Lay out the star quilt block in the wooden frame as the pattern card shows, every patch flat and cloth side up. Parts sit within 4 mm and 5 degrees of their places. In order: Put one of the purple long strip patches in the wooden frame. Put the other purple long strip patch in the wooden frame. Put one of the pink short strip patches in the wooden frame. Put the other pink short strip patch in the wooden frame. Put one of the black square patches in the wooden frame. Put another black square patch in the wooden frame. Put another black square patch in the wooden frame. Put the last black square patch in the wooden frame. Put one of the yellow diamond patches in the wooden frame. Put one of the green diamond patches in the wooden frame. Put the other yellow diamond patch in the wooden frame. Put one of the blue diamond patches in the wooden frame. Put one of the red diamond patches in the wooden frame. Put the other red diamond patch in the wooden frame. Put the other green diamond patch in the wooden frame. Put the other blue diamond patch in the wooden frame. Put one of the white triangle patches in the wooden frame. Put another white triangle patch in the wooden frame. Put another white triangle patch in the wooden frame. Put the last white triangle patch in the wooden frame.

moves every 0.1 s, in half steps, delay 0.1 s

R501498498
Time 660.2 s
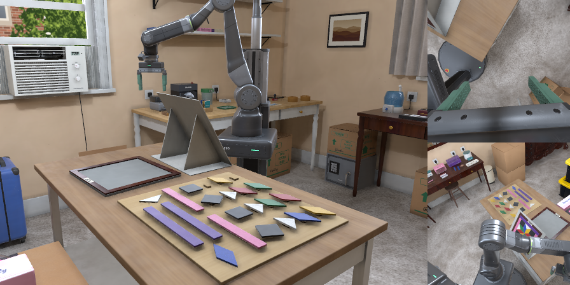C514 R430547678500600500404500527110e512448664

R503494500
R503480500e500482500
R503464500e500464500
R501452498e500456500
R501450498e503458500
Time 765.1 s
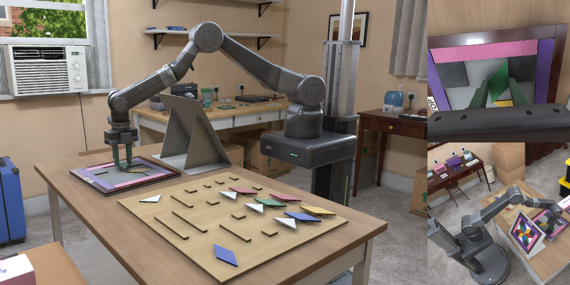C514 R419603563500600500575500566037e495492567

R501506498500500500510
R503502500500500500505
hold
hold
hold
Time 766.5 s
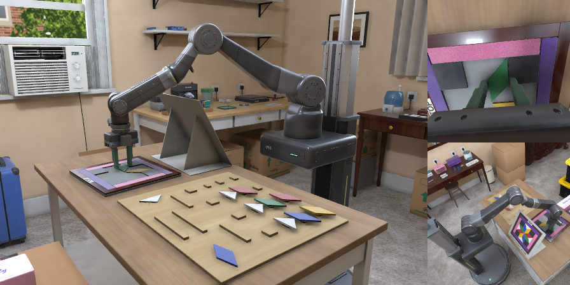C514 R419604562500600500575500566042e495492567

hold
R507478498
R516460492500502500503
R537452478
R561456463
R579462449
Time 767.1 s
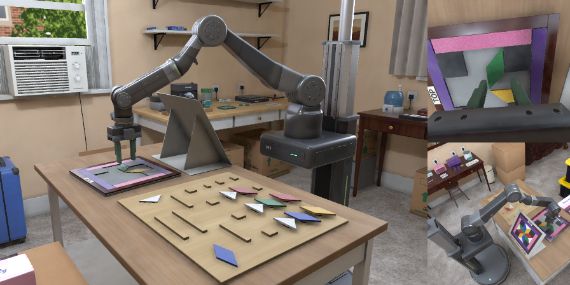C514 R426596558500600500576500565045e501482565

R590472445
R594480443500502500500
R596484443
R598488441
R598492441
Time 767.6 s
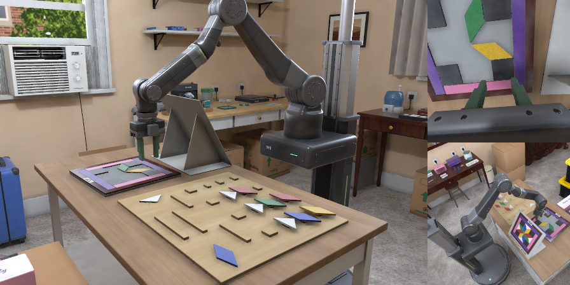C514 R451591542500600500577500564045e516467557

R598494441500502500500
R595494441
R595494441
R596496443
R596498443
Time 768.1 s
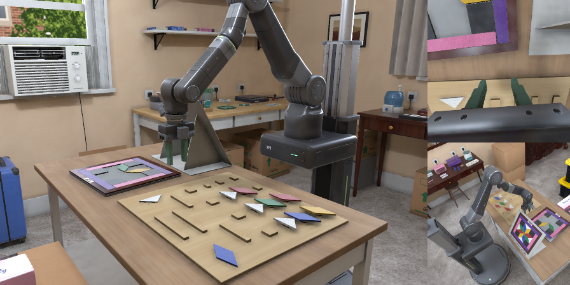C514 R477590526500600500577500564045e531459548

R595498441500502500500
R596500443
R596500443
R596500443
R595500441498502499500
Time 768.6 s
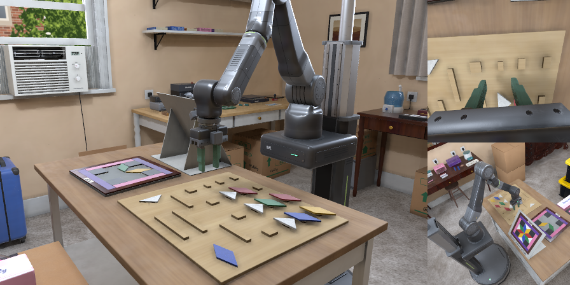C514 R502590510499600500578500563045e546455539

R594502443
R594502443
R595502444
R596504443500502500500
R596506443
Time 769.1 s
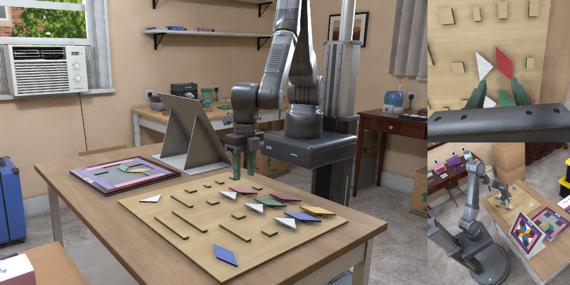C514 R531591492499600501579500561045e562454530

R594506443
R594506443
R594508443
R595510444498502499500
R591512446
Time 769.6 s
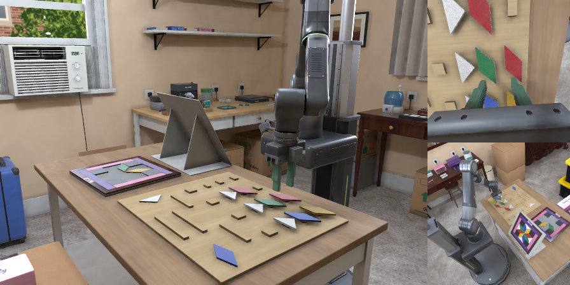C514 R554594478499600500579500561045e578457522

R581516453
R566520462
R546518472
R528514483
R512506494
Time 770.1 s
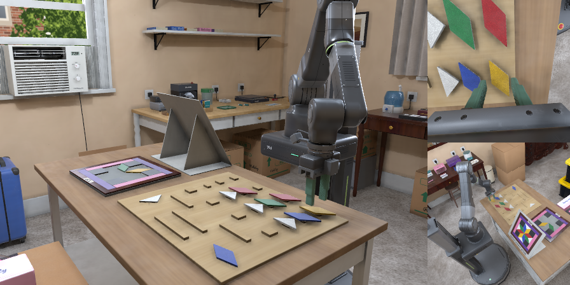C514 R569598468499600500580500561045e587462516

hold
R502498501
hold
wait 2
R498498503500502500500
R496500505
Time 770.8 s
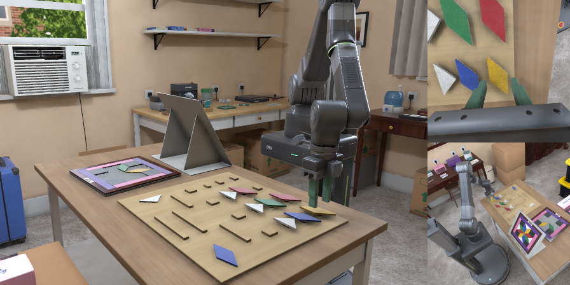C514 R570599468500600500580500560045e587463516

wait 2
R500498503
hold
R500506503
R499518504
R499524504
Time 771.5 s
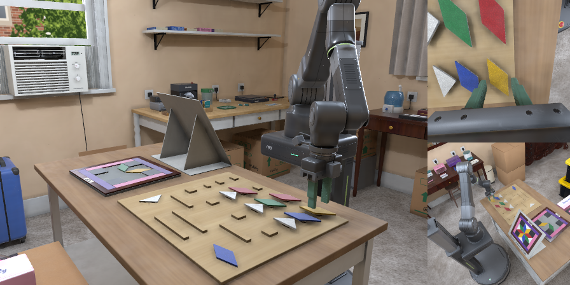C514 R570601468500600500580500560045e587464514

R498518503
R499510502
hold
hold
R500498503500498500489
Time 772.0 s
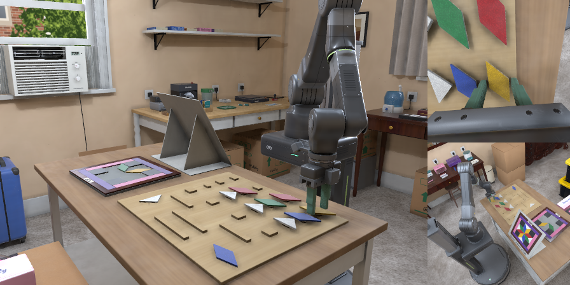C514 R569604468500600500580500560045e587466513

hold
R500498503500500500500
hold
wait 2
R499496502500500500496
R494482505
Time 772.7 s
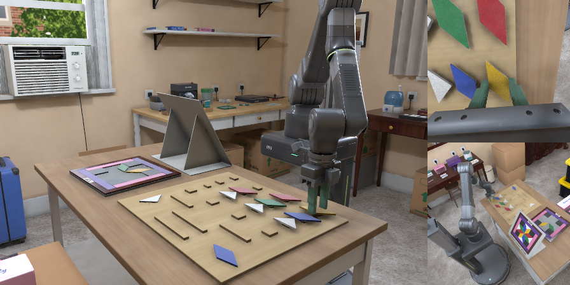C514 R569604468500600500580500560037e587466513

R482468511500498500500
R459464524498494499500
R436468534500490500500
R419476541500488500500
R411482545500486500500
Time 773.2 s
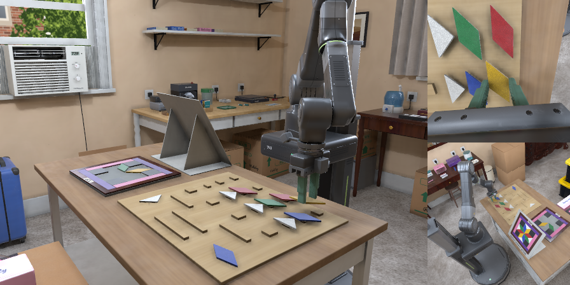C514 R556596475500600500575500566037e579459520

R405488549500486500500
R405490549502486501500
R405492549502486501500
R405494549500486500500
R405496549499486502500
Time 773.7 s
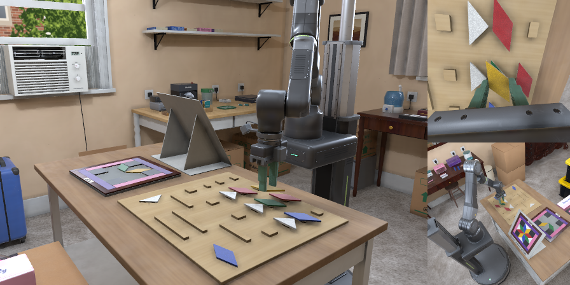C514 R533594486500600500567499574037e563457526

R405496549499484502500
R408496548500484500500
R407498550502486501500
R405498549502486501500
R405498549500486500500
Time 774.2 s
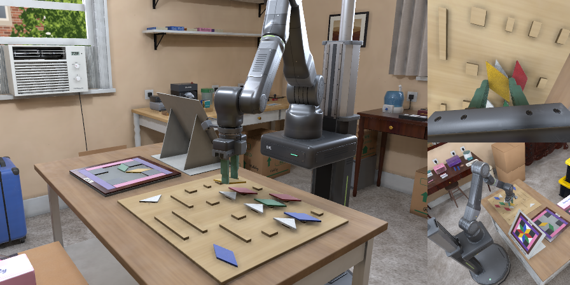C514 R507593499500600500556500583037e547459533

R407498547499486502500
R407500547499486502500
R407500547500486500500
R405502549502486501500
R405502549500484503500
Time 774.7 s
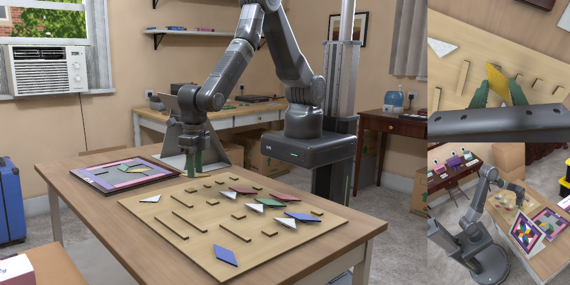C514 R481593511501600500544500590037e531464540

R408502548499484502500
R407502547500486500500
R407504547500486500500
R407504547500486500500
R408504548500486503500
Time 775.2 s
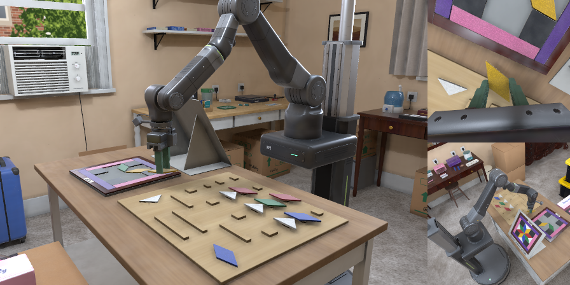C514 R453595526501600500530500596037e516472547

R407504547500486503500
R407506547500486500500
R407508547500486500500
R409512547499486502500
R415512543500486503500
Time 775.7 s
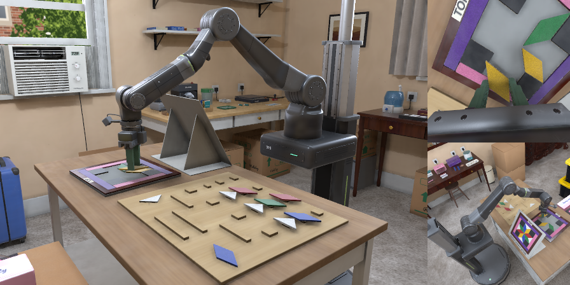C514 R430597537501600500518500598037e502486555

R423514539502488501500
R439516531500490500500
R455516523499492502500
R471512515500494503500
R484508508
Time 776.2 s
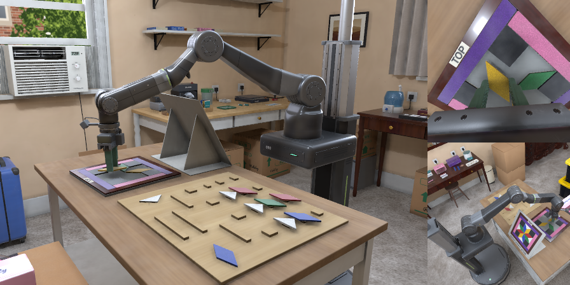C514 R412601546500600500508500600037e494501559

R495504504500498500500
hold
hold
hold
hold
hold
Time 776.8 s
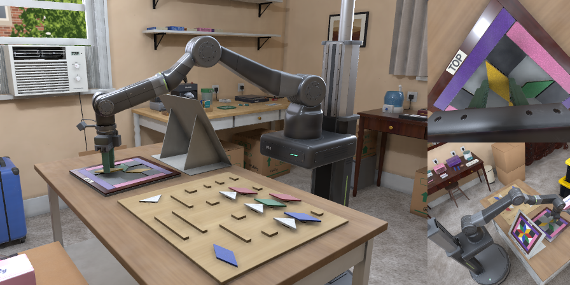C514 R411602547500600500507500600037e493502559

R505498496
hold
hold
hold
R503502500
R503508500
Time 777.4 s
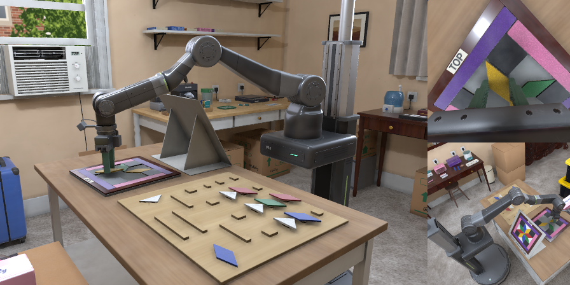C514 R411602546500600500507500600037e493502559

R503510500
R503506500500500500510
R503502500500500500505
hold
hold
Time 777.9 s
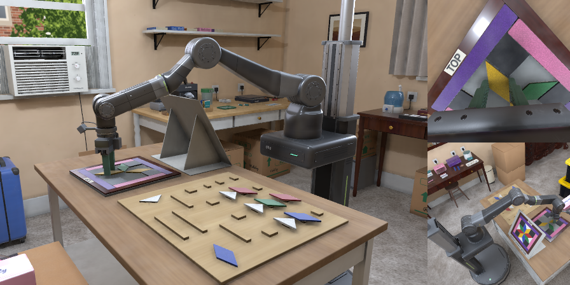C514 R411604546500600500507500600047e493503559

hold
hold
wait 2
R507480498
R515462494500500500503
R535452481
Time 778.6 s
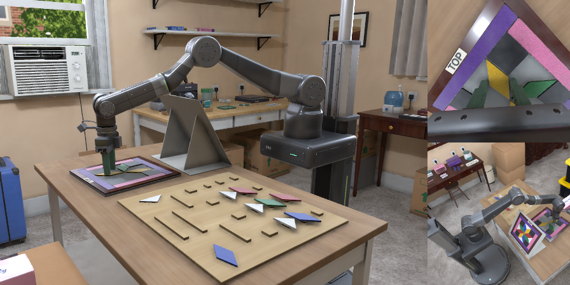C514 R412601546500600500507500600042e494500559

R557454468
R575460454500502500500
R587470448
R594480446500502500500
R594486446
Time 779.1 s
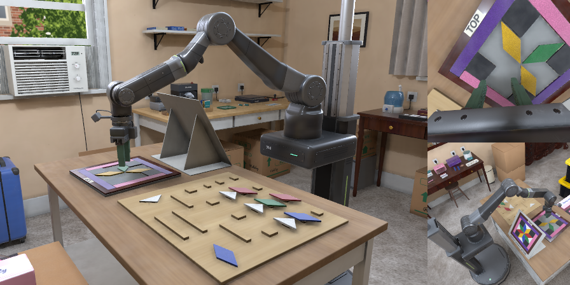C514 R432592534500600500508500600045e506481553

R594488446
R594490446500502500500
R594492446
R594494446
R592496445
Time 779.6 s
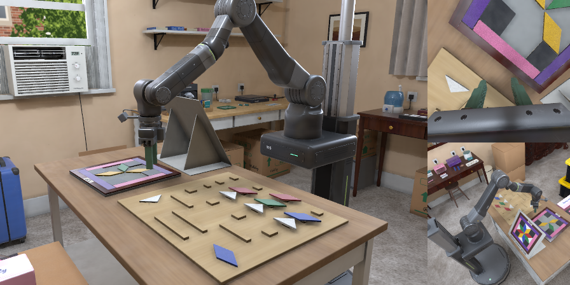C514 R457590519500600500509500600045e521469545

R594496446500502500500
R593498447
R593498447
R594500446
R594498446500502497500
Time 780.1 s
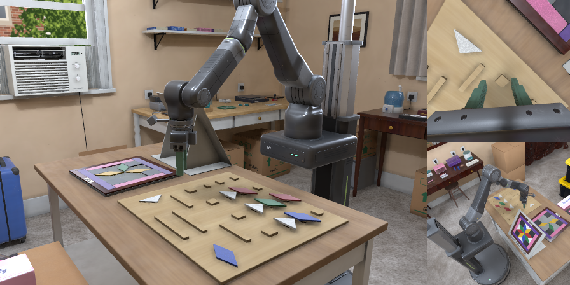C514 R484590502499600500510500599045e535463537

R593500447
R591500446500502500500
R593500447
R593502447
R593504447
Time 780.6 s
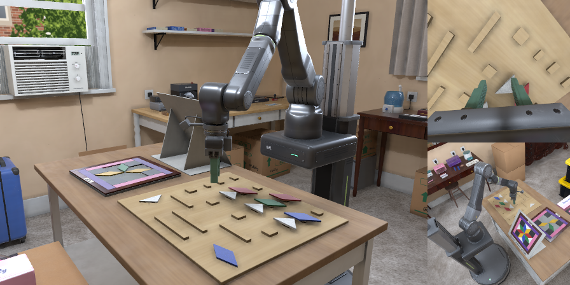C514 R507590489499600500512500599045e550460529

R593504447498502499500
R593504447
R593506447
R590508448
R590508448500502500500
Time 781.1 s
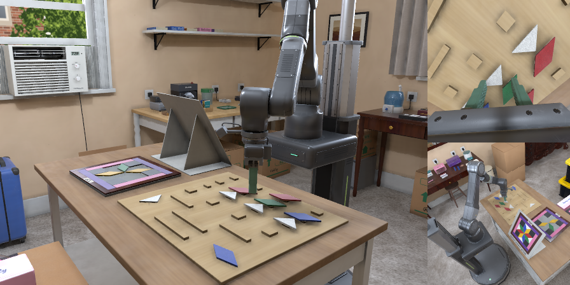C514 R532592474500600500513500599045e565461521

R591510449
R590512451
R578516456
R565518464
R545516474498502499500
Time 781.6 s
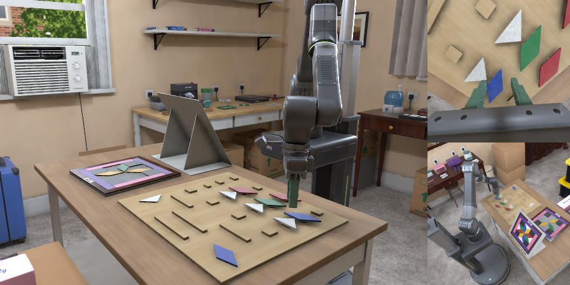C514 R554596461499600500513500599045e578466513

R528514486
R512506494
hold
hold
hold
hold
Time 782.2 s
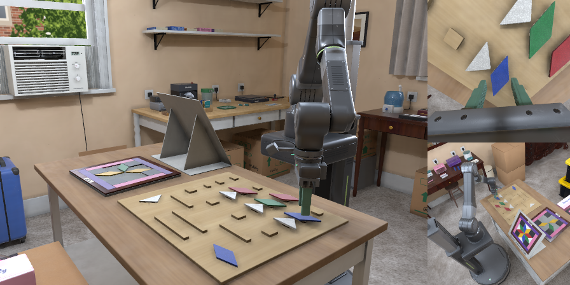C514 R557599458500600500514500599045e580468512

hold
R498500506
hold
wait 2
R500510503
R499524504
